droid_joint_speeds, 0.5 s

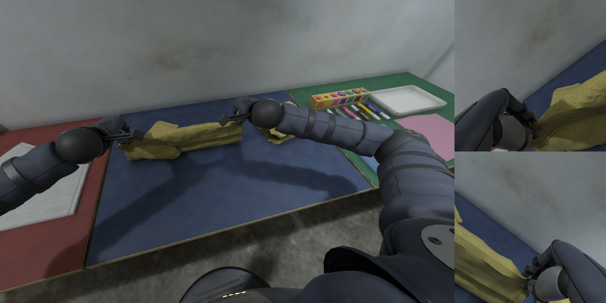R joints 63 53 -67 120 24 -74 69, 590 -206 126, 35 -1 -94, 94 -4 35, 0, tips 15 39 125, 22 52 126, 2 50 125, -12 47 122, -28 49 109. L joints 67 48 -72 116 25 -71 68, 605 166 126, 35 -2 -94, -93 4 -35, 0, tips 15 -39 125, 21 -54 126, 4 -52 126, -12 -47 122, -27 -49 109. Torso joints 581. Base. Camera 125 -23 529, 63 -19 -76, -29 -96 0

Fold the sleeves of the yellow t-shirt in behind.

[-0.16, 0.10, -0.03, 0.22, -0.25, -0.02, 0.16, 1.00, 0.000, 0.000, 0.000, 0.000, 0.000, 0.000, 0.000, 0.000, 0.000, 0.000, 0.000, 0.000, 0.000, 0.000, 0.000, -0.15, 0.09, -0.02, 0.23, -0.25, -0.04, 0.16, 1.00, 0.000, 0.000, 0.000, 0.000, 0.000, 0.000, 0.000, 0.000, 0.000, 0.000, 0.000, 0.000, 0.000, 0.000, 0.000, 0.000, 0.000, 0.000, 0.000]
